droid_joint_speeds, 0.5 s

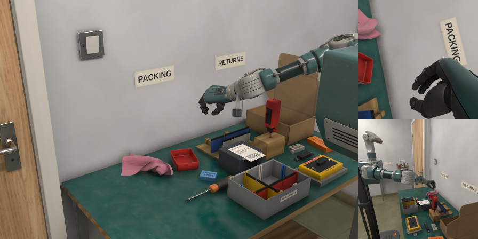R joints 86 31 -108 96 16 -47 53, 670 -19 202, 55 -23 -81, 67 70 26, 12, tips 13 33 124, 21 60 125, 4 61 125, -10 40 66, -21 39 59. Torso joints 760. Base. Camera -396 777 721, 78 -49 -38, -53 -85 0

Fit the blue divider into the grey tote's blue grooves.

[-0.06, 0.00, 0.08, -0.27, 0.23, -0.25, 0.23, 0.87, 0.000, 0.000, 0.000, 0.000, 0.000, 0.000, 0.000, 0.000, 0.000, 0.000, 0.000, 0.000, 0.000, 0.000, 0.000, 0.000, 0.000, 0.000, 0.000]
